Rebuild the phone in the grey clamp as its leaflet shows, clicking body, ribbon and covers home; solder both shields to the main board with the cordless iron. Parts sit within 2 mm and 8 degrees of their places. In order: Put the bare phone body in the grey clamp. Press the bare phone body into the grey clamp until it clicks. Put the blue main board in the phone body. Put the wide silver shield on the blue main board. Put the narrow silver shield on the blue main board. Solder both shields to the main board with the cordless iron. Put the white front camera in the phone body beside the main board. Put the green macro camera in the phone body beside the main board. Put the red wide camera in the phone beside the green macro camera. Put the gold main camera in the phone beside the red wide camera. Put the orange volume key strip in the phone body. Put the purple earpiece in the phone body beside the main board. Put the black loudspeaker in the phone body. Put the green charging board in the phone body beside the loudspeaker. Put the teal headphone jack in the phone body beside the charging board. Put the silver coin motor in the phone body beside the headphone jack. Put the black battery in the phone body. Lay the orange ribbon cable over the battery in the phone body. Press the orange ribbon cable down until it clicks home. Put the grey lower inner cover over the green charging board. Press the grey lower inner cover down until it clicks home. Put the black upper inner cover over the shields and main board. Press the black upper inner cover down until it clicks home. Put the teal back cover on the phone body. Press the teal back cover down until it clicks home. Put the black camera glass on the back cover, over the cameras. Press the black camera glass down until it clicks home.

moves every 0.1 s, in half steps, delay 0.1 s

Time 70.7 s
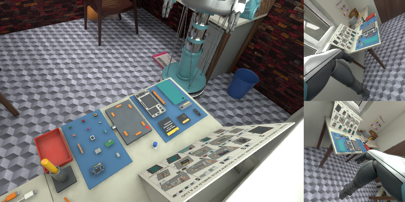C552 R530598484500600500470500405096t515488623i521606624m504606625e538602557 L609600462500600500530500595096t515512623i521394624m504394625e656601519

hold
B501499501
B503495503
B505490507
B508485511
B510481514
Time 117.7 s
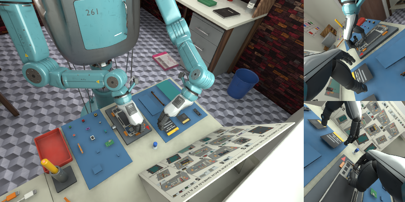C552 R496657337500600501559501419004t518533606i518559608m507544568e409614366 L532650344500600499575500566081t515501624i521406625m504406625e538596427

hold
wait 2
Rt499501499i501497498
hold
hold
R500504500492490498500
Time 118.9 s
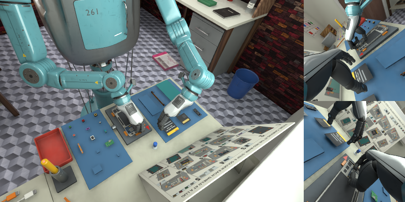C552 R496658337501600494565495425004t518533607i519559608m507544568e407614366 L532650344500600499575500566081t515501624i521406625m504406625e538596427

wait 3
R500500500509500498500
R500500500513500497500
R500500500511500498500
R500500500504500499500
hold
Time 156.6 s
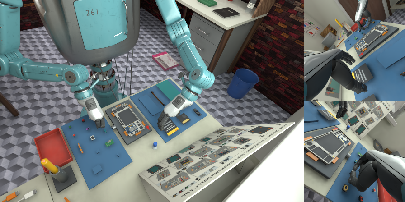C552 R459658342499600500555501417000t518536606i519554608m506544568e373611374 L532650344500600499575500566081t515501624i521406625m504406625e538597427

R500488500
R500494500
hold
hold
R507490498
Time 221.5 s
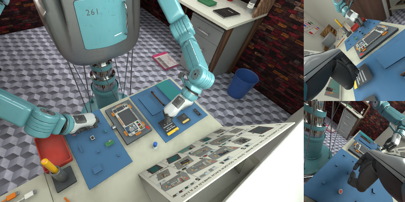C552 R450657333494600508583500555002t518534606i518558608m506543569e372584335 L531650344500600499575500566000t521456580i517453624m506456574e542594428

R511500505470500478500
R511500505470500480500
R511500505470500480500
R513502505470500478500
R513504505470500478500
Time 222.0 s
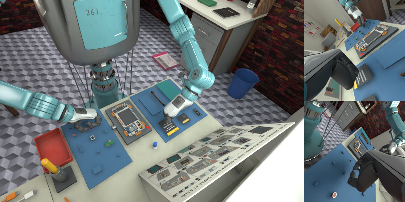C552 R454657333513597480583500555002t518534606i518558608m506543569e365583339 L531650344500600499575501566000t521456580i517453624m506456574e542594428

R511506505470500480500
R509508504470500480500
R507512506470500480500
R503514505470498480500
R500516502479498487500
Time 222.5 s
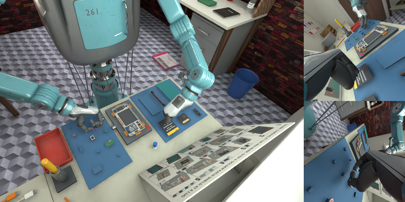C552 R457658333530584455583500555001t518534606i518557608m506543569e360587347 L531650344500600499575501566000t521456580i517453624m506456574e542594428

R498514500489500493500
R500508500t500501500i500498500
hold
Rt500499500i500501500m500500501
Rt500497501i499505501m500500502
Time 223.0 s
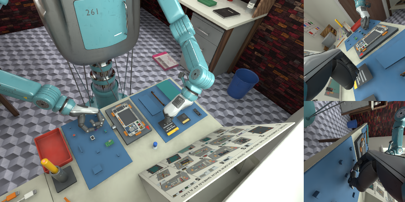C552 R458660333536577447583500556000t518535606i519555607m506543569e358590352 L531650344500600499575500566000t521456580i517453624m506456574e542594428

R500502500500500500500t500496501i499508501
R500502500t500496502m500500502
Rt500497501i499505501m500500502
R500498500500502500500t500499500i500502500m500500502
R500492500502506499500m500500502
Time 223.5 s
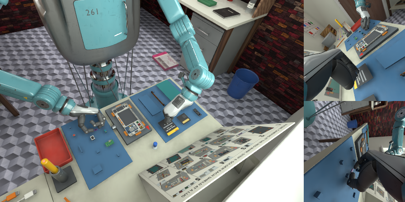C552 R458661333536577447583500556007t518531607i518563608m506543572e358590352 L531650344500600499575500566000t521456580i517453624m506456574e542594428

R502484500507514498500m500500502
R502486499511522498500i500499500
R502492499513530497500
R502496499515534496500
R502496500515534496500
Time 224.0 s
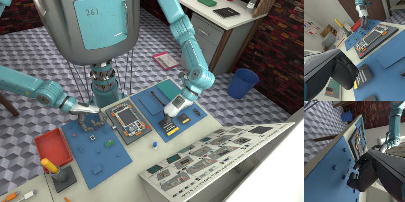C552 R458658333527581448592494539007t518531606i518563608m506543574e357595359 L531650344500600499575501566000t521456580i517453624m506456574e542594428

R500496500515534496500
R500496500515534497500
R500496498517534498500
R500496498517534496500
R502494499515534496500
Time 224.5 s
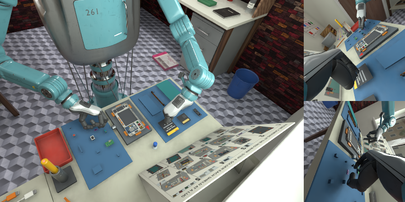C552 R457657333515588455599487507007t518531606i518563608m506543574e360604374 L531650344500600499575501566000t521456580i517453624m506456574e542594428

R502494499515534497500
R500496500515534497500
R500496500515534496500
R500496500515532496500
R500496498515532497500
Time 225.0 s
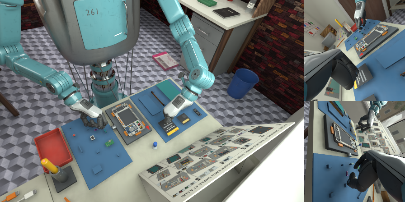C552 R457656333505594465595485473007t518531606i518563608m506543574e367610388 L531650344500600499575500566000t521456580i517453624m506456574e542594428

R501496496515534497500
R500496498515534496500
R500496500515534496500e540512532
R500496500515534497500e528508511
R499496498517534498500e516506494
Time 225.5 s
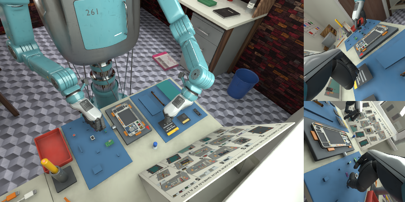C552 R457656334500598479582488443007t518531606i518563608m506543574e378615398 L531650344500600499575500566000t521456580i517453624m506456574e542594428

R499496496517534496500e510504484
R499498498515532496500e507504481
R499498498515532497500e509504482
R499496498515534497500e515504487
R498496500515532497500e513504487
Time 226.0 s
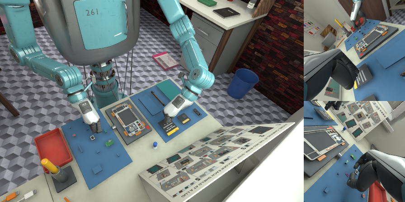C552 R456655333499600494560496420007t518531606i518563608m506543574e381616395 L531650344500600499575500566000t521456580i517453624m506456574e542594428

R500498500511520498500
hold
R500500500
hold
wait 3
R498508500500504500500t500502500e495498497
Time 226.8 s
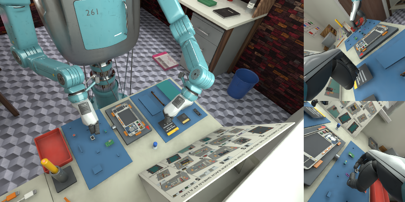C552 R456655334500600500549501413007t518531606i518563608m506543574e383616393 L531650344500600499575500566000t521456580i517453624m506456574e542594428

R498518500498510500500t500503499i500497499m500500499e493498496
R498524501498510500500t500502500i500498500m500501501e496498499
R498524501500508500500e498500501
R498522500500506500500t500502499i500498499m500500498e498500500
R500518500t500499500i500499500m499500500
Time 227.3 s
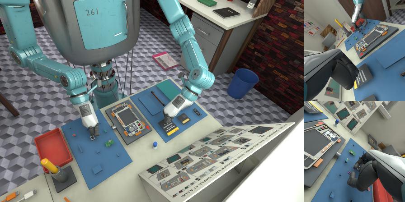C552 R456659334500600500544500410004t518533606i518561608m506544574e382616393 L531650344500600499575500566000t521456580i517453624m506456574e542594428

R500514500t500501499i500497499m500500499
R500510500t500500501i500500501m500500502
Rt500501500i500499500m500500501
Rt500500501i500500501
hold
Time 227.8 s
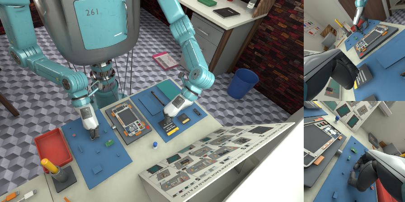C552 R456662334500600500543500410002t518534606i518560608m506543574e382616393 L531650344500600499575500566000t521456580i517453624m506456574e542594428

Rt500502500i500497500
Rt500505500i501494500
hold
Ri501494499
Rt500497500i500499499
Rt500499499i500497498m500500499
Rt500501498m500500497
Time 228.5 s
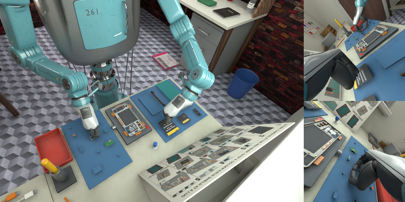C552 R456662334500600500543500410000t518537607i519555609m506543574e382616393 L531650344500600499575500566000t521456580i517453624m506456574e542594428

Ri500497499
Rm500500497
Rm500500497
Rt500503499m500500497
Rm500500497
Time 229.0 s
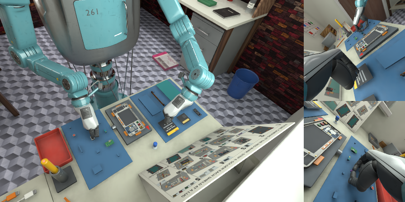C552 R456662334500600500543500410000t518536606i519553608m506543570e382616393 L531650344500600499575500566000t521456580i517453624m506456574e542594428

hold
R500496500
R500490500
R500484500
R500482500
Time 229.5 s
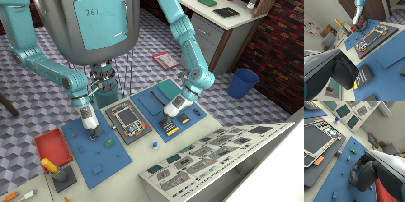C552 R456661334500600500543500410000t517536606i519553608m506543567e382616393 L531650344500600499575500566000t521456580i517453624m506456574e542594428

R500482500
R500484500
R500490500
R500496500
hold
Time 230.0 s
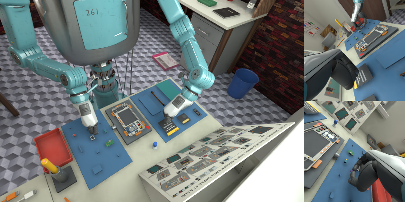C552 R456657334500600500543500410000t517536606i519553608m506543567e382616393 L531650344500600499575500566000t521456580i517453624m506456574e542594428

hold
hold
R504486499
R513474499500498500500
R539476499500494500500e526506476
R566488500500492500500e540506454
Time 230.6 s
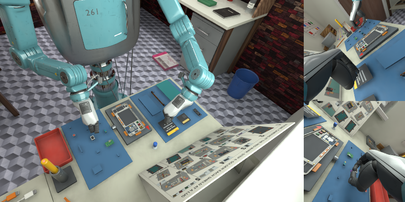C552 R458654334500600500544500410000t517536606i519553608m506543567e383616392 L531650344500600499575500566000t521456580i517453624m506456574e542594428

R585496498500492500500e552504438
R593498498500492500500e561500436
R597498497502492499500e564494431
R596498496502492499500e563486425
R585500496500492498500e558482430
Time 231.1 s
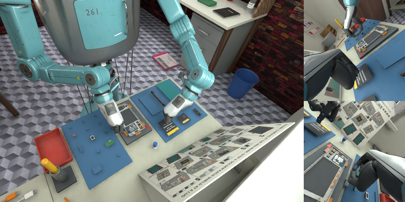C552 R482653333500600500550500414000t517536606i519553608m506543567e398617376 L531650344500600499575500566000t521456580i517453624m506456574e542594428

R575502498500494498500e553480443
R558508500e543482459
R541514500e534488479
R523518499t501503499i501497498m500501499
R508516500
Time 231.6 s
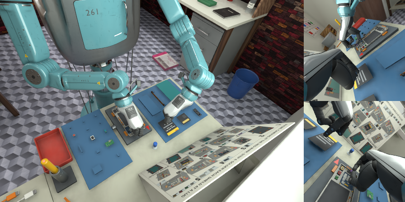C552 R498655332500600500553500415000t517536606i519553608m506543567e411612363 L531650344500600499575500566000t521456580i517453624m506456574e542594428

R500510500
hold
hold
R500500500
hold
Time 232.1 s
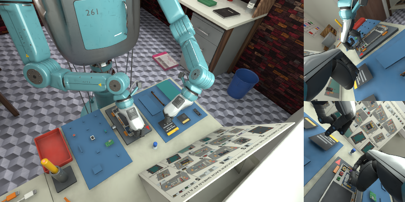C552 R498657332501600500553500415000t518536607i519553608m506544566e412612364 L531650344500600499575500566000t521456580i517453624m506456574e542594428

hold
hold
R500502500
R500506500
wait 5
Rt500501499i500499499
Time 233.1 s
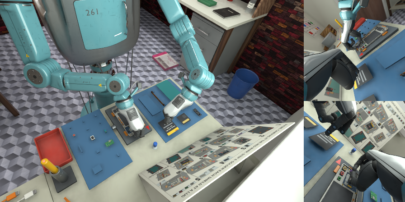C552 R498657332501600500553500415000t518536607i519553608m506544566e412613364 L531650344500600499575500566000t521456580i517453624m506456574e542594428

Rt500499500i500499500
Ri500501500
Rt500498500i500502500
Ri500504500m500500501
Rt500501500i499504500m500499504
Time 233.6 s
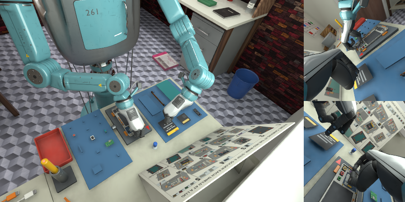C552 R498657332501600500553500415000t518534607i519554608m506544566e412613364 L531650344500600499575500566000t521456580i517453624m506456574e542594428

R496492499t500497500i499507500m500499505
R488478497t500495500i499509500m500500505
R466474494500498502500i499507500m500499503
R437482489m500500503
R414492481500498500500
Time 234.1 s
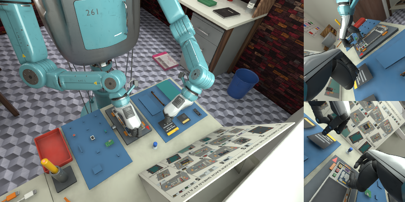C552 R493653332500600500554500416009t518530607i518564608m506543572e409613363 L531650344500600499575501566000t521456580i517453624m506456574e542594428

R400496478500496500500
R398496479e397480485
R402496480500496502500
R412498481
R426502484500498500500
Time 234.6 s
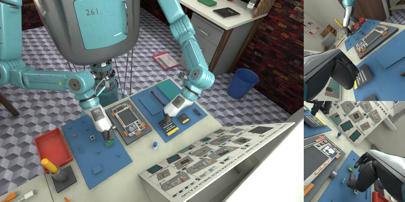C552 R467652326500600499556500417010t518529607i518565608m506543574e383609360 L531650344500600499575501566000t521456580i517453624m506456574e542594428

R443504488
R461504493
R477502494
hold
hold
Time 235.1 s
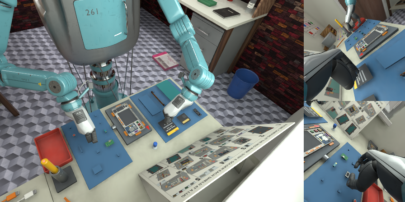C552 R455653324500600499557499418010t518529607i518565608m506543574e370604360 L531650344500600499575501566000t521456580i517453624m506456574e542594428

hold
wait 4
L483500494495492505500
L466500488490484508500
L448502485485480511500
L437500481480476514500
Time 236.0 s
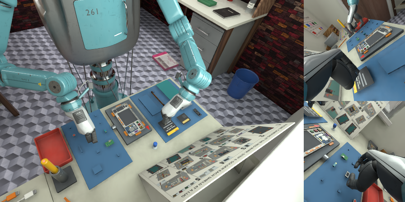C552 R455653324500600500557500418010t518529607i518565608m506543574e369603360 L528650343497600496571505570000t521456580i517453624m506456574e540596430

L431500479477472517500
L431500479477472517500
L431502479478472515500
L431502479478474515500
L435504480480478514500
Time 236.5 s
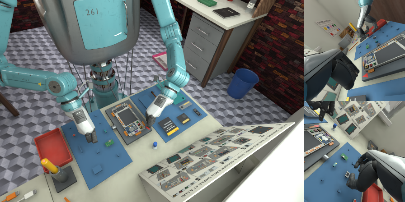C552 R455653324500600500557500418010t518529607i518565608m506543574e369603360 L510650337487596475550528582000t521456580i517453624m506456574e531606438

L443510480486482509500
L459516484493490504500
L474520488
L489518493
L498512500
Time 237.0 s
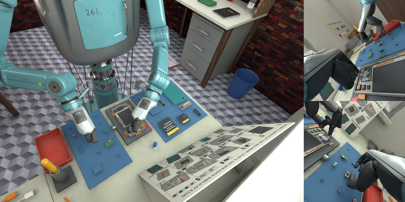C552 R455653324500600500557500418010t518529607i518565608m506543574e369603360 L496653332484592463536540584000t521456580i517453624m506456574e519612439

L503506503
L505502505
hold
L503502503i500499500
L505502503
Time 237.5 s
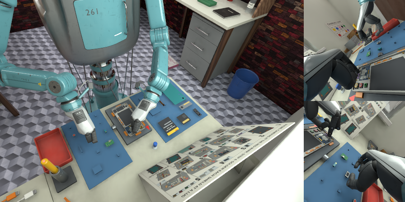C552 R455653324500600500557500418010t518529607i518565608m506543574e369603360 L497654332484592463537540584000t521456580i517453624m506456574e519612440

L505502503
L503502503i499497501
L504500501
L510486502
L519474505502504499500
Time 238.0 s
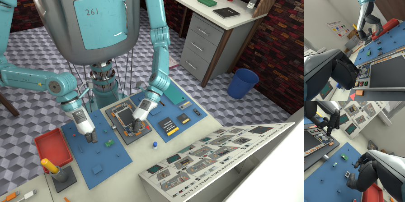C552 R455653324500600499557500418010t518529607i518565608m506543574e369603360 L498654333484592463537540584000t521456580i517453624m506456574e520612440

L538476511510514492500i500499500
L557488518518524486500i500501500
L567496520522528485500
L569498521522528485500i500499500
L569498521522528485500
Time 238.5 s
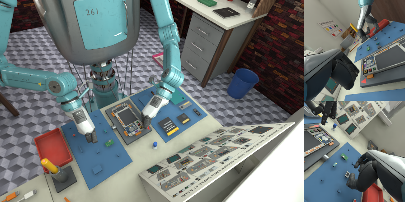C552 R455653324500600499557500418010t518529607i518565608m506543574e369603360 L509650337488596476552527581000t521456580i517453624m506456574e531606437

L567498520522528485500
L565496520522526485500
L559496518520524486500
L544498513513516491500
L529500509507508496500
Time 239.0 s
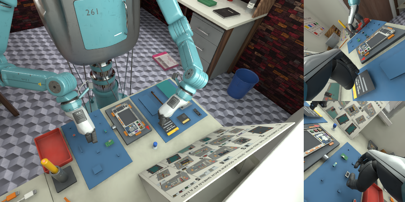C552 R455653324500600499557500418010t518529607i518565608m506543574e369603360 L527650343498600497573504569000t521456580i517453624m506456574e541595429

L515500506
hold
hold
hold
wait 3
R498512500
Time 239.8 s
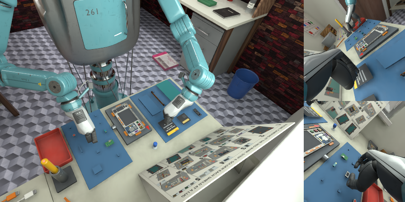C552 R455653324500600500557500418010t518529607i518565608m506543574e369603360 L532650344500600500575500566000t521456580i517453624m506456574e542593427

R498524500
R498530501
R498530501
R498524500
R500514500
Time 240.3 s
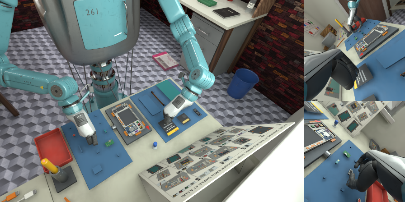C552 R455658324500600500557500418010t518529607i518565608m506543574e370604362 L531650344500600500575500566000t521456580i517453624m506456574e542593427

R500508500
hold
hold
Rt500503500i500497500
Rt500505500i500495500
hold
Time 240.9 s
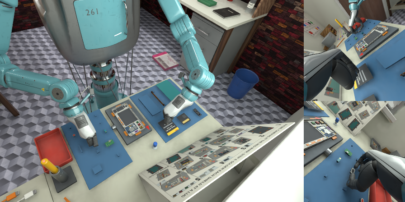C552 R455660324500600500557500418009t518529607i518565608m506543574e370605362 L531650344500600500575500566000t521456580i517453624m506456574e542593427

Ri501495500
Rt500498499i500499499
Rt500500498i500497498m500500498
Ri500498498m500500497
Rt500503499i500498499m500500497
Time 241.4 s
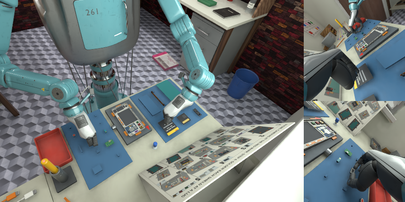C552 R455660324500600500557500418006t518531606i518561607m506543574e370605362 L531650344500600500575500566000t521456580i517453624m506456574e542593427

Rm500500497
R502494500i500497499m500500497
R502490500m500500497
R500484500m500500497
R498482500
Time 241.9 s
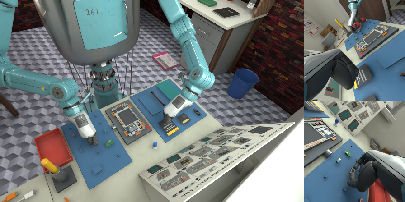C552 R455659324500600500557500418005t518532606i518561608m506544569e370605362 L531650344500600500575500566000t521456580i517453624m506456574e542593427

R500482500
R500484500
R500490500
hold
hold
